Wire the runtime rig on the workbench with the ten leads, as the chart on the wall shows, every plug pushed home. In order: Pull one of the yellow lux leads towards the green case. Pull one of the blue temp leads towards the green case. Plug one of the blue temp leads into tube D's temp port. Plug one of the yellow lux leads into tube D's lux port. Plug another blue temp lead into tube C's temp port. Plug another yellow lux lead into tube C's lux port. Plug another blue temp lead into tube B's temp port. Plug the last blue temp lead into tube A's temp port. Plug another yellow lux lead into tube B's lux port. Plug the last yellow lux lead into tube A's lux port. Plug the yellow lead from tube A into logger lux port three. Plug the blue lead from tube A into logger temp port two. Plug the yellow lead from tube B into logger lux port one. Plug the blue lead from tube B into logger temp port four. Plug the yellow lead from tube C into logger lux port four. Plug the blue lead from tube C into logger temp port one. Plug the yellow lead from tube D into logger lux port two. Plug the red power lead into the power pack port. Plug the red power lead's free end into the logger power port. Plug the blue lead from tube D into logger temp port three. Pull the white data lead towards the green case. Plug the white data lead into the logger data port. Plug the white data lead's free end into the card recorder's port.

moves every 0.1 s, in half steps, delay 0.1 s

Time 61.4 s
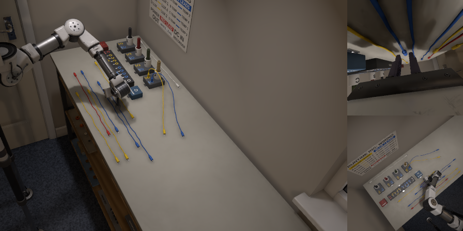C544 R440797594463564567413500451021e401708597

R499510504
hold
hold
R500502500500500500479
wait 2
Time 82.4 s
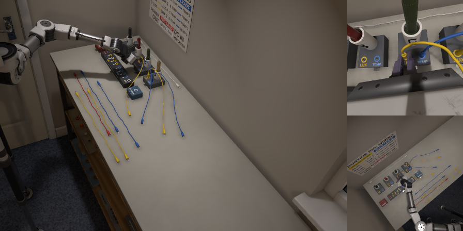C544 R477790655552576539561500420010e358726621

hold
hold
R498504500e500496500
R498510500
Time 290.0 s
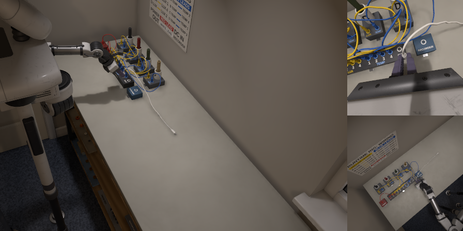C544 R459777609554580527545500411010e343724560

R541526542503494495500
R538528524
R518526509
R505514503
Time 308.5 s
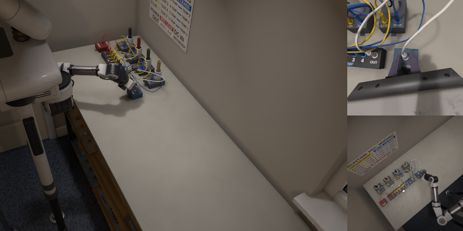C544 R477789596546577543570498428022e360752569

Re518578473
Re522578470
Re526576470
R495494495e524564470
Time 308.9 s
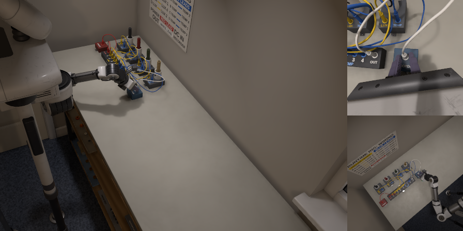C544 R477789596546577543570498429022e363769563

R486480488e513540478
R471460482
R453444481
R438436491502502500500
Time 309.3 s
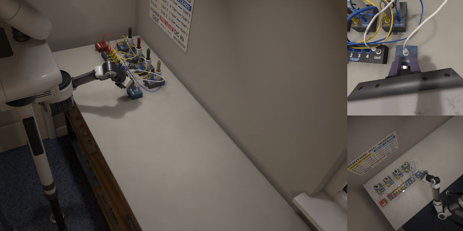C544 R473783593546577543570498429022e365778558

R427440509502506500500
R419448525502510500500
R417458537502512498500
R418464545504514497500e443484458
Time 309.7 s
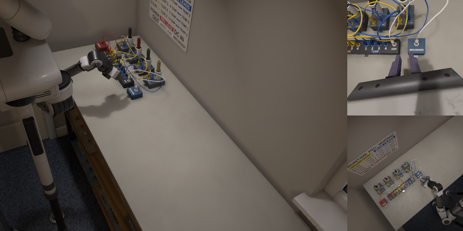C544 R456771596549576542566499425022e354774553

R421468551504514497500e450484461
R419472553504514497500e460488464
R419474555503514495500e479504471
R422476557503514495500e510530484
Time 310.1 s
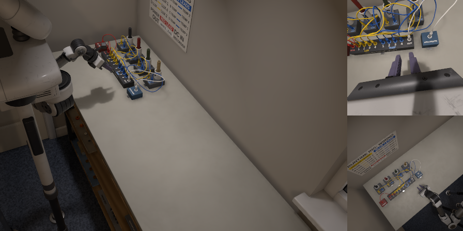C544 R439764607555574538558500418022e343771545

R424478558504512497500e520530497
R433484551502510498500e509506503
R446488541
R464490528502502500500
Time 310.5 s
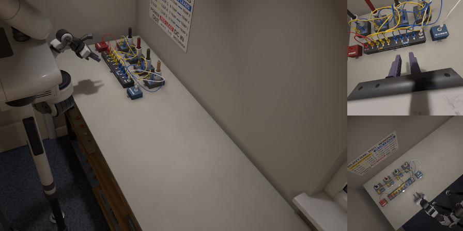C544 R423760619560572534550499413022e345775543

hold
R498500502
hold
hold
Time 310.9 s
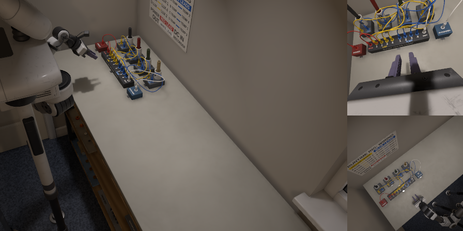C544 R420759621561572535550500413022e344773543

hold
hold
hold
hold
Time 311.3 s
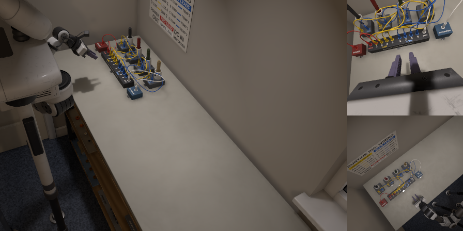C544 R420759621560572535550500413022e344774543

hold
hold
hold
hold
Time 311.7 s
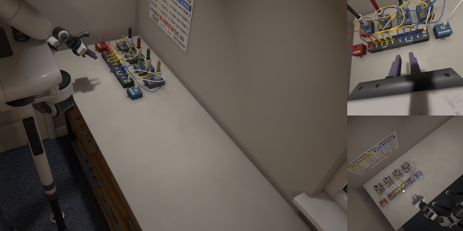C544 R420759621560572535550500413022e344774543

done
